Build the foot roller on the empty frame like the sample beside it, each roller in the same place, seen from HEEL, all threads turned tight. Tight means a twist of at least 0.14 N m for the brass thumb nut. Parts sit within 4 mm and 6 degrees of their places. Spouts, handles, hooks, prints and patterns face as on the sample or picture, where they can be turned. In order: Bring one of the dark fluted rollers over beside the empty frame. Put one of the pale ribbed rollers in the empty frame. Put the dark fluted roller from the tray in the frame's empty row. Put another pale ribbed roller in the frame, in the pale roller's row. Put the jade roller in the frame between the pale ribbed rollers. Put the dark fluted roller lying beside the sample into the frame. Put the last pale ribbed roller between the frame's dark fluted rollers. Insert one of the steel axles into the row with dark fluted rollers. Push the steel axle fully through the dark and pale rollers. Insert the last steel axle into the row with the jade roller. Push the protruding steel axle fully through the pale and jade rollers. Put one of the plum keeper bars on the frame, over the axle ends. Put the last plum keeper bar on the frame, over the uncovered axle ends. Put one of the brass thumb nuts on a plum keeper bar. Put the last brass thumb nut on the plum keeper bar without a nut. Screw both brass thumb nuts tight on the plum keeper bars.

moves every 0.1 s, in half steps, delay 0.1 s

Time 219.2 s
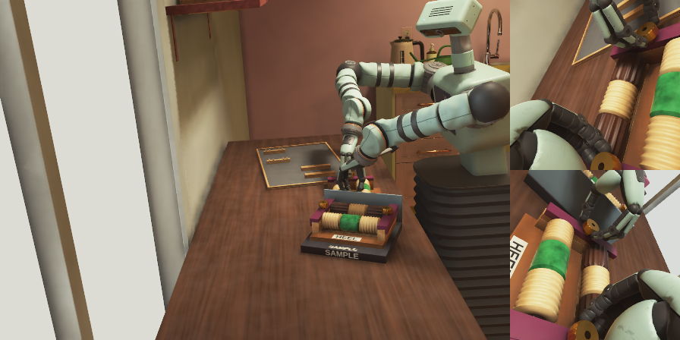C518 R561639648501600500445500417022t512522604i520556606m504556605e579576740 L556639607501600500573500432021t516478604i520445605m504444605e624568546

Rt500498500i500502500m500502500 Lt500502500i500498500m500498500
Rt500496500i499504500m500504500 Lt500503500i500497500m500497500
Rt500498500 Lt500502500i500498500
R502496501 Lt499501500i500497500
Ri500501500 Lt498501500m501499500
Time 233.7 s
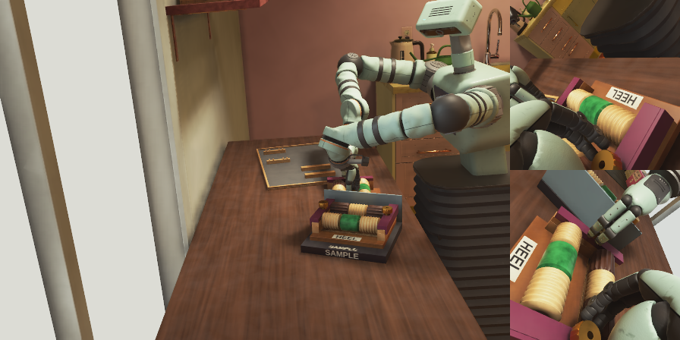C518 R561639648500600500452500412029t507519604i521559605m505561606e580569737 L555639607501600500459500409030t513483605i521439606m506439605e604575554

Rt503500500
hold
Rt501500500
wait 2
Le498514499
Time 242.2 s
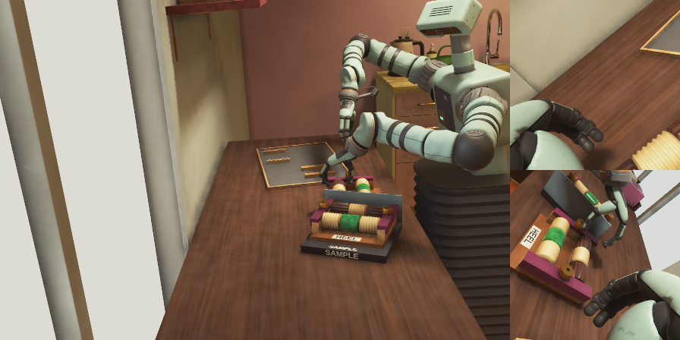C518 R566618681500600500452500412040t512513605i520565605m505565606e596556771 L547634617503598521599500487051t513493605i520428606m505428606e616596547

L504486502t500497500i500502500m500503500
L503472499t500495500i500504500m500505500
L499460484t500495500m500505500
L496454464t500496500i500504500
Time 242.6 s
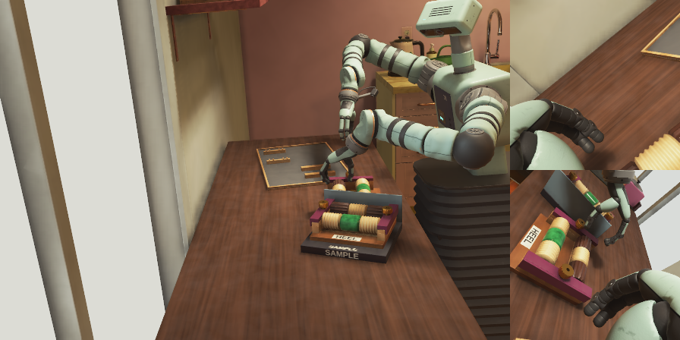C518 R566618681500600500452500412040t512513605i520565605m505565606e596556771 L547631617503598521599500487048t513491605i520430606m505431606e616594547

L493454440t500497500i500501500m500502500
L494458422t500499500i500502500
L492458417t500497499m500503499
L489458417t500500499m500500499
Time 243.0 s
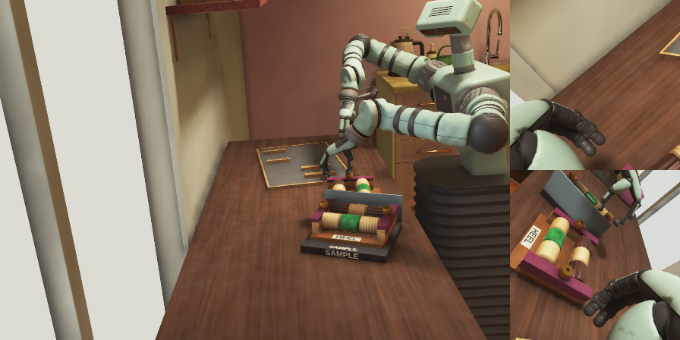C518 R566618681500600500452500412040t512513605i520565605m505565606e596556771 L546622605503598521599500487041t513487605i520433606m505434606e624584543

L492462426t500501500
L494468438m500499500
L497476455
L499484472
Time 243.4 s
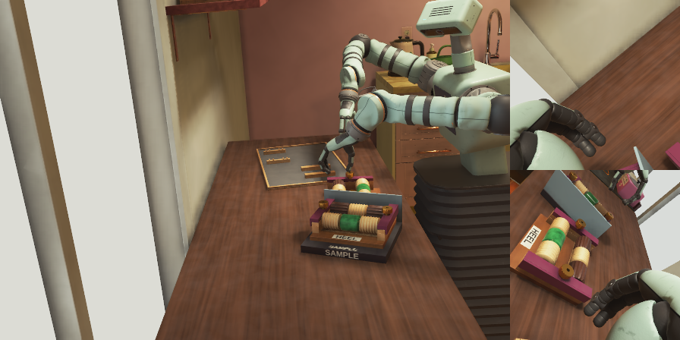C518 R566618681500600500452500412040t512513605i520565605m505565606e596556771 L543614588503598521599500487040t513487604i520434606m505434605e632574543

hold
L503496499
L504496502
hold
hold
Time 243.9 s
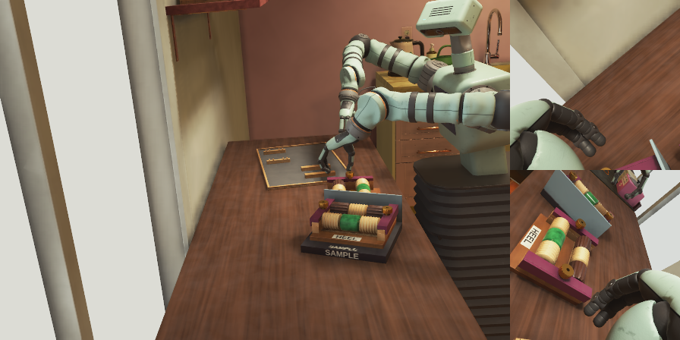C518 R566618681500600500452500412040t512513605i520565605m505565606e596556771 L543612584503598521599500487041t513488604i520434606m505434605e633573543

hold
Re496510503
Re488542510
Re484564514 Le496506500
Re485570512
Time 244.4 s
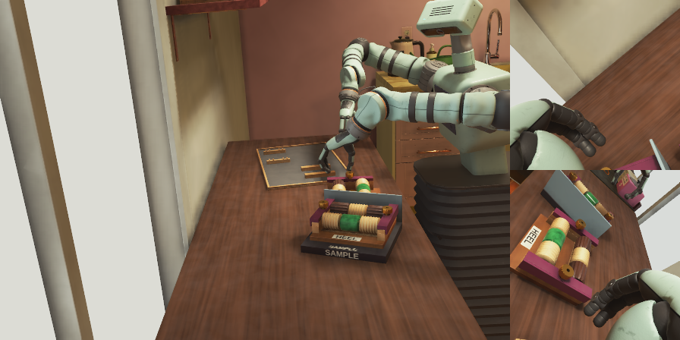C518 R566618681500600500452500412040t512513605i520565605m505565606e595560772 L543613584503598521599500487041t513488604i520434606m505434605e633573543

Re485574508
R502498501t501498500i500502500m500502500e486572501
R503500495499506502500t501494500i500506500m500507500e488546493
R504502484499514502500e488512485
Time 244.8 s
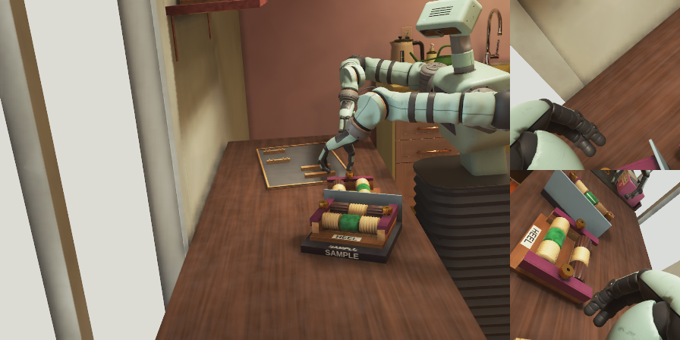C518 R566618681500600500452500413041t512513605i520566605m505566606e591575774 L543612584503598521599500487041t513488604i520434606m505434605e633573543

R505510469498524504500
R505514455497536505500t500498500
R507520445497544505500
R508520438496548507500
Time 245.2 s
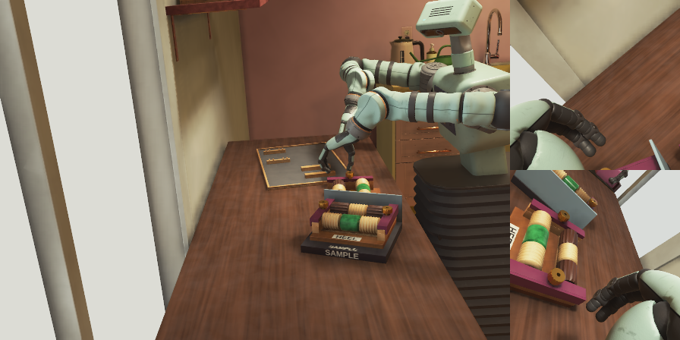C518 R566621673497600499433498425051t513508605i520571605m505572606e587576767 L543612584503598521599500487041t513488604i520434606m505434605e633572543

R507520436496552507500
R507520436495552509500
R508520434495552509500
R507522436496552507500
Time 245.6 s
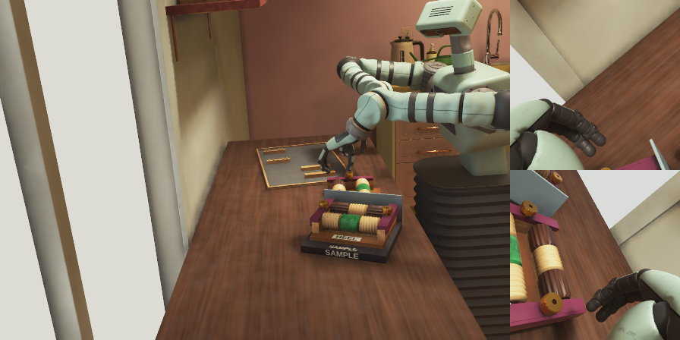C518 R567626658491600499410492456052t513507605i520571605m505572606e580573745 L543613584503598521599499487041t513488604i520434606m505434605e633573543

R509522437496552507500
R509520437495550509500
R508518443495546509500e528484383
R507516452496540507500e532488401
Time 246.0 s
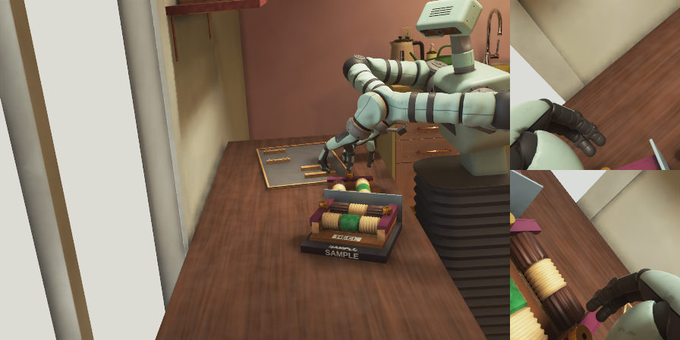C518 R568632643485599501401486494052t513507605i520571605m505572606e581569717 L543613584503598521599499487041t513488604i520434606m505434605e633573543

R504508466498528504500
R503504481499516502500
R504500493499508502500
hold
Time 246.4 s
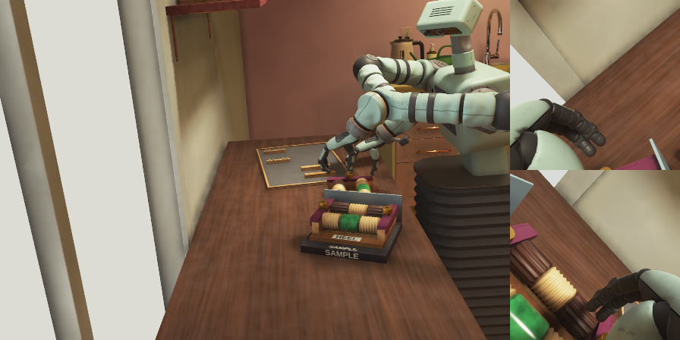C518 R568634636483599503402483513052t513507605i520571605m505572606e587567701 L543613584503598521599500487041t513488604i520434606m505434605e633573543

hold
hold
R502510501
R502526501
R504538502
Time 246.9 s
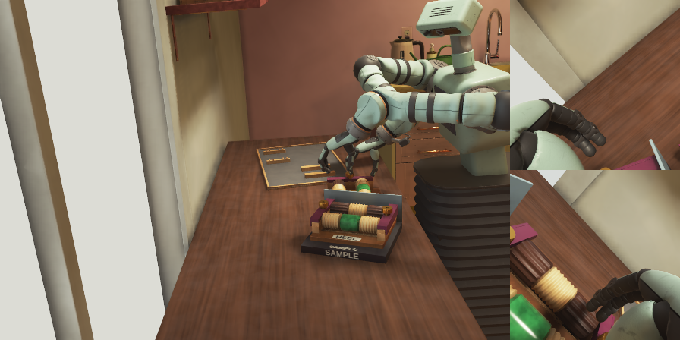C518 R568635636483598503402483513052t513507605i520571605m505572606e587568700 L543612584503598521599500487041t513488604i520434606m505434605e633573543

R504544502t500503500i500497500m500497500
R504536502t500505500i500495500m500495500
R502522501i500495500m500495500
R504510502t500505500i500495500m500494500
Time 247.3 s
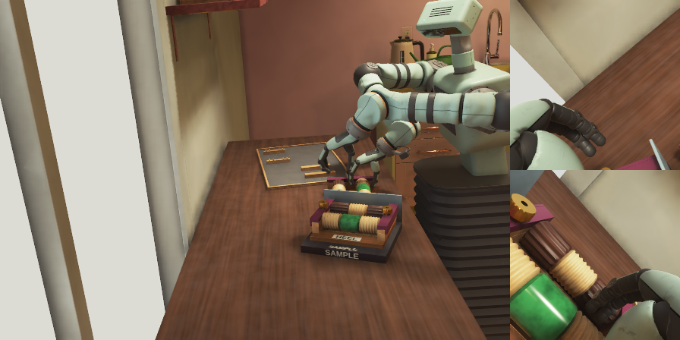C518 R568645636483598503402483513048t513509605i520569605m505570606e587574698 L543613584503598521599499487041t513488604i520434606m505434605e633573543

R503502504t500504500i500495500m500494500
Rt500504500i500495500m500494500
Rt499500500i499500500m500499499
Rt500505499i499499500m500498499
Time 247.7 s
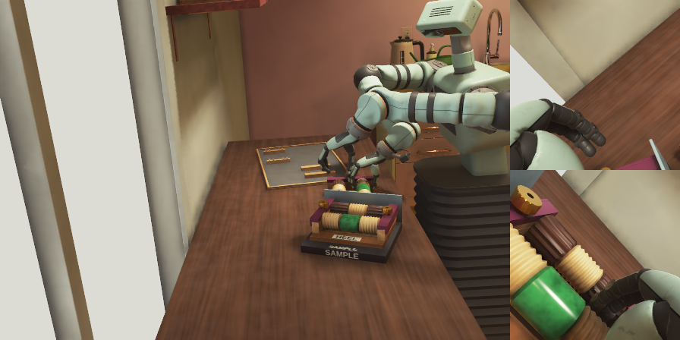C518 R568646636483598503402483513039t513512605i520564605m505564606e587575698 L543612584503598521599500487041t513488604i520434606m505434605e633573543

R503496504497500501500t500510498i499497499m500496498
Rt501513498i500494499m500494498
hold
Rt501512498i500493499m500493498
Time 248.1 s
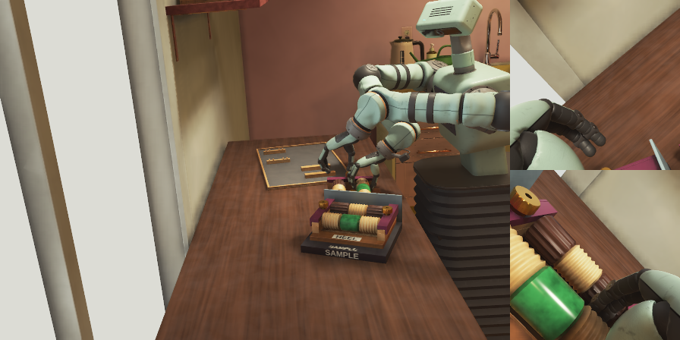C518 R568646636483598502402483513038t513514604i520564605m505564605e587575699 L543613584503598521599500487041t513488604i520434606m505434605e633573543

Rt500509499i500495500m500495499
Rt500503500i500499500m500498500
Rt500499500i500501500m500501500
Rt500499500i500502500m500502500
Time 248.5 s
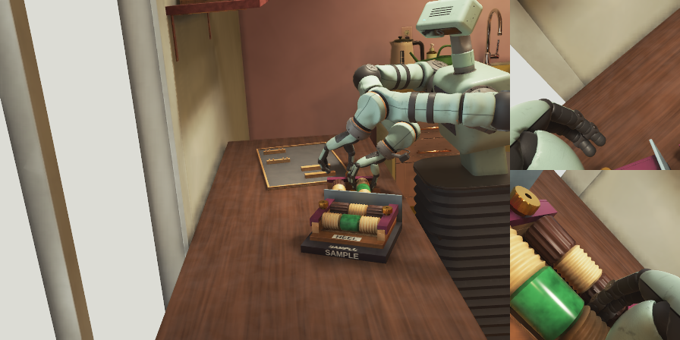C518 R568646636483598502402483513038t513513604i520564605m506564605e587575699 L543613584503598521599500487041t513488604i520434606m505434605e633573543

Rt500498500i500502500m500502500
Rt500498500i500503500m500503500
Rt500495500i500506500m500506500
hold
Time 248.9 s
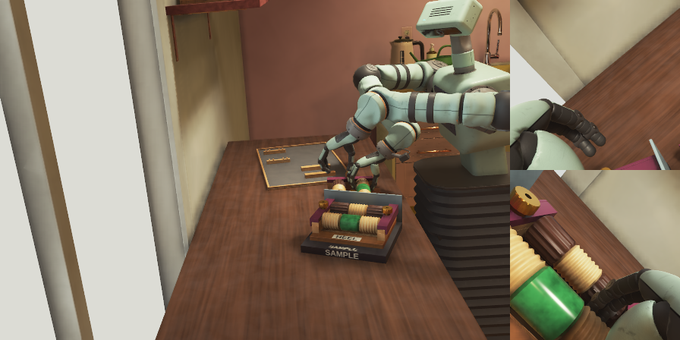C518 R568646636483598502402483513042t513511604i520566605m506566605e587575699 L543613584503598521599500487041t513488604i520434606m505434605e633573543

hold
hold
hold
R502486501
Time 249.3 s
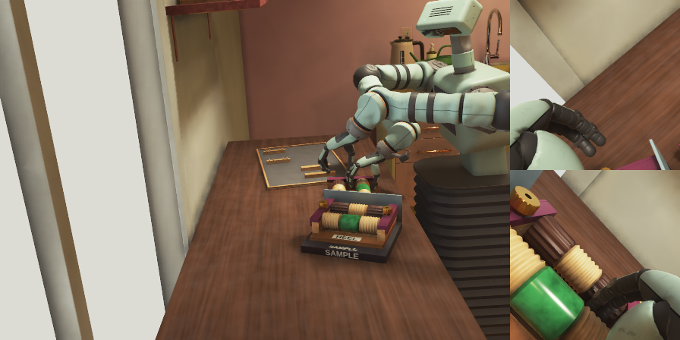C518 R568646636483598502402483513052t513507604i520571605m506571605e587575699 L543613584503598521599500487041t513488604i520434606m505434605e633573543

R504472502
R503456504
R501446503
R504452502
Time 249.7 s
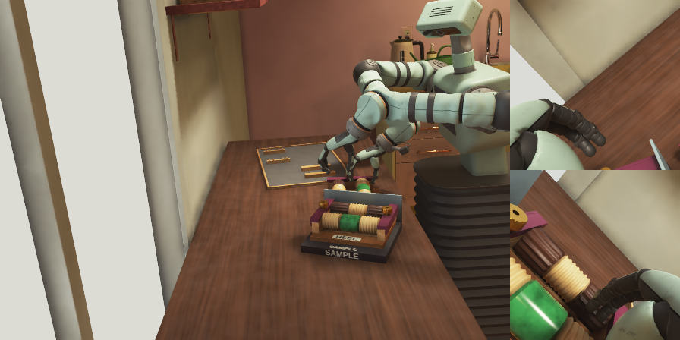C518 R568639636483598502402482513052t513507604i520571605m506571605e587571700 L543613584503598521599500487041t513488604i520434606m505434605e633573543

R504466502
R501482503
hold
hold
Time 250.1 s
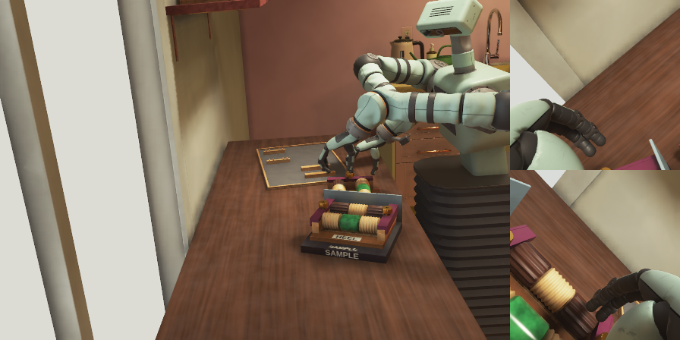C518 R568634637483598502402483513052t513507604i520571605m506571605e587566701 L543613584503598521599500487041t513488604i520434606m505434605e633573543

R502486501t500504500i500497500m500497500
R503474504t500506500i500495500m500495500
R505462521
R508454540i499499500m500499500e493470539
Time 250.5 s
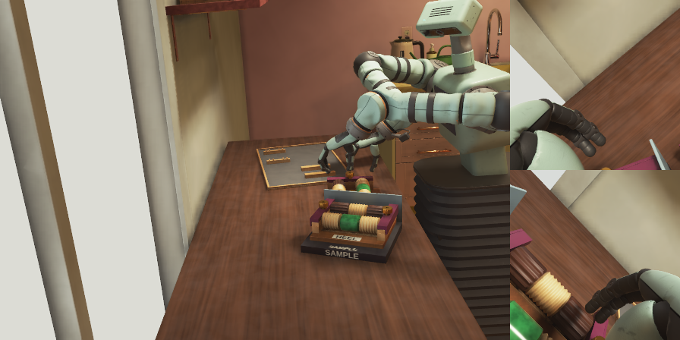C518 R568630637483598502402483513045t513511604i520568605m506568605e588564701 L543613584503598521599500487041t513488604i520434606m505434605e633573543

R510454562t500507500i499497500m499497500
R512456581t500501500i500499500m500499500
R514458589t500505500i500496500m500496500
R515458587t500498500i501500500m500499500
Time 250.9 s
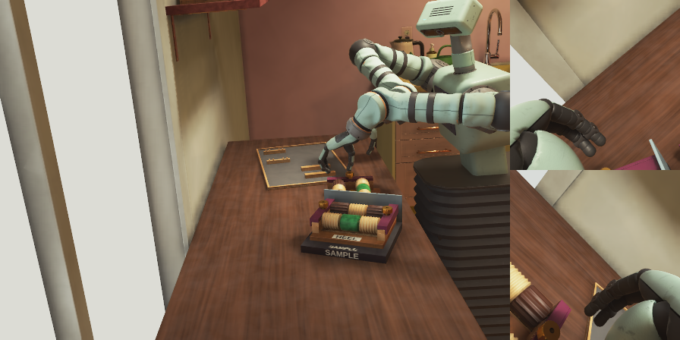C518 R570621652482598501402482513038t513515604i520566605m505566605e586555714 L543613584503598521599500487041t513488604i520434606m505434605e633573543

R513464577t500498500e503474572
R510468566i500501500m500501500
R507476547
R506486531
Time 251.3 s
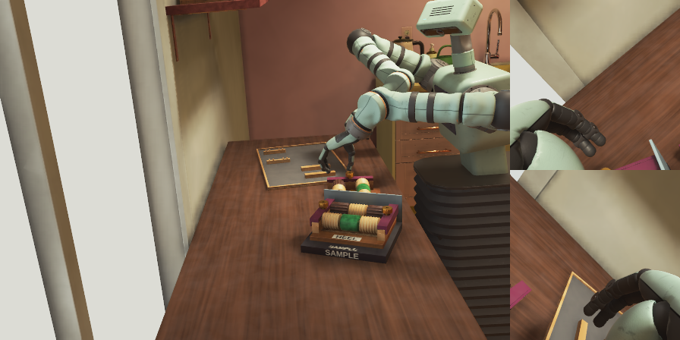C518 R573614667482598501402482513039t513514604i520565605m505565605e588548730 L543612584503598521599500487041t513488604i520434606m505434605e633573543

R505492516
hold
hold
R502498501
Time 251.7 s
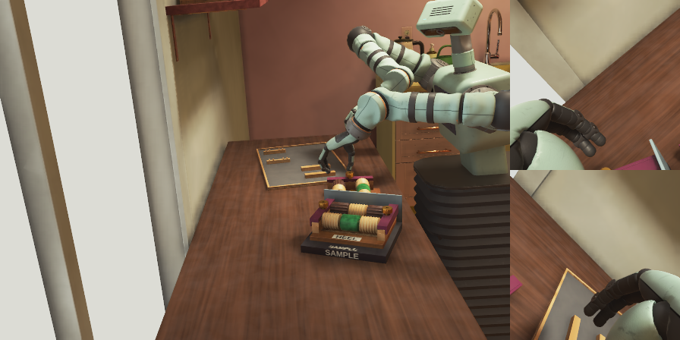C518 R573613670483598502402483513040t513513604i520565605m506565605e589546734 L543613584503598521599499487041t513488604i520434606m505434605e633573543

hold
hold
hold
hold
